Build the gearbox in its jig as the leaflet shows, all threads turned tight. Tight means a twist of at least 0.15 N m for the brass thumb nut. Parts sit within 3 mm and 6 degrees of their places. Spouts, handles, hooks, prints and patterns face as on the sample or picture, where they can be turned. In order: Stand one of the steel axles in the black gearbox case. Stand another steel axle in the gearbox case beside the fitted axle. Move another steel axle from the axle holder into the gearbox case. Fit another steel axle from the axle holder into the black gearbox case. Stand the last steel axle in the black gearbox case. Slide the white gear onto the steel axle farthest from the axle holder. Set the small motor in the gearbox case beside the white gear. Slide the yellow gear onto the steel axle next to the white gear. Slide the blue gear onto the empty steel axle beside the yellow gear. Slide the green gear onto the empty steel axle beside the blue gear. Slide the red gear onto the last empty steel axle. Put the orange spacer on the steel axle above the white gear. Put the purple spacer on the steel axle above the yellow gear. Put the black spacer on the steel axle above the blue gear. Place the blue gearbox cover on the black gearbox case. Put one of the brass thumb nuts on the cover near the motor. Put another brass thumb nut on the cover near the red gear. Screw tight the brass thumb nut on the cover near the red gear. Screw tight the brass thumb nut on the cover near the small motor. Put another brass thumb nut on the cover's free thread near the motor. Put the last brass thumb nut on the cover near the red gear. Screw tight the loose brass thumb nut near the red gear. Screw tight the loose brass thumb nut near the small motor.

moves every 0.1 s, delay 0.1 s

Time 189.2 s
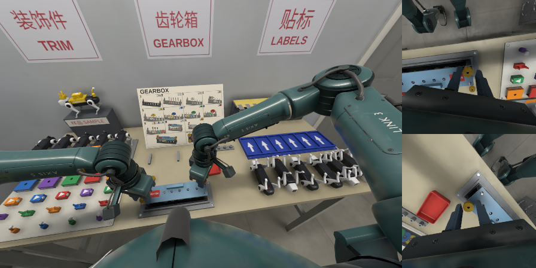C542 R501615312499600500469500405031e571531317 L451615295500600500401500511031e381548273 E492542

R500501500501440500500 L500500500500441500500
R500500500500440500500 L500500500500441500500e500503499
R500500500500441499500 L500501500501440500500
R500500501501445500500 L500500500501444500500
R500500500500465500500 L500500500500465500500
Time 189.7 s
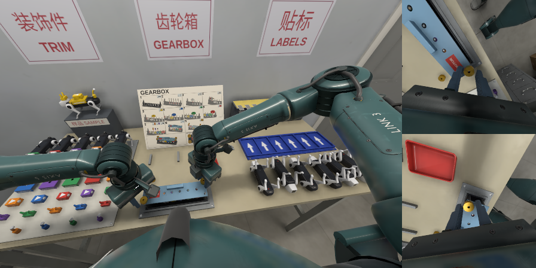C542 R501616312499600501579501439031e570531317 L451617295500600500456500410031e380553272 E492542

R501500500500488500500
R500500500
L500500500500500500500
hold
R500500500500496500500 L500500500500504500469
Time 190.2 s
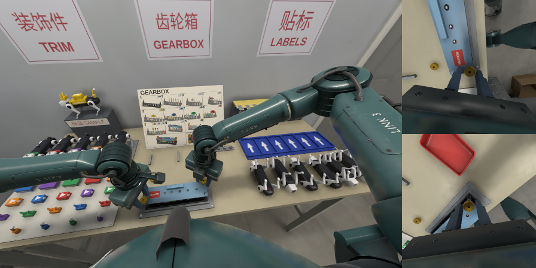C542 R501616312499600501590501456031e570531317 L451617295499600499475499403031e381553272 E492542

R500500500500475500500 L500500500500525500500
R500500500500453499500e498497500 L501500500500547500500e500493502
R500500500500443499500 L501500500500557500500
R500500500500441500500 L500500500499560500500
R500500500500441500500 L500500499499560500500
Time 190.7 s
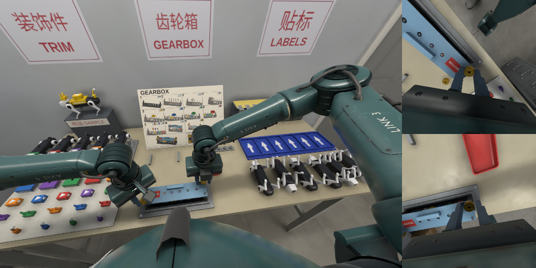C542 R501616312499600500594500535031e570531317 L452617295500600499413500451023e381551272 E492542

R500500500500441500500e499497500 L499500499500559500500e500491502
R500500500500440500500 L499500500500559500500
R500500500500448500469 L498500500500559501500
R500500500500490500500 L498500500500560501500
R499500500500535500500e499498500 L497500500500560501500e502491502
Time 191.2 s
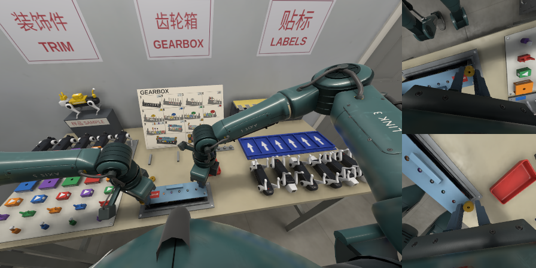C542 R501616312499600500534500594024e570530317 L452617295501600500412501547023e381548273 E492542

R500500501500555500500 L497500500500559501500
R500500501500559500500 L496500500500559502500
R500500501500560500500 L496500501500559502500
R500500501500560500500e500500500 L496500501500560502500e500493502
R500500500500560500500 L496500501500559501500e501490502
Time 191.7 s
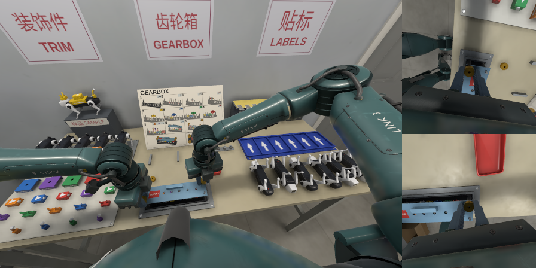C542 R501616312499600501598501519022e570531317 L452617295501600499504501600023e381545274 E492542

R500500500499560500500 L496500501500559501500e502492502
R501500500499559500500 L496501501501559501500e502493501
R501500500500559501500 L496501502501559501500
R501500500500560500500 L497501502501560502500
R501500500500560500500e501500500 L497501503501559502500
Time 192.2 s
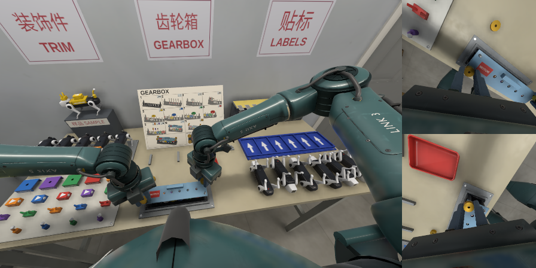C542 R501616312499600500551501414022e570532317 L452617294501600499595500530023e382540275 E492542

R501500500500560500500 L498500503501559501500
R501500500500559500500 L498500503501559501500
R501500499500559500500e501500500 L499500503501560501500
R501500499499559500500 L499500503501552501510
R501499499499559500500 L499500503501510501508
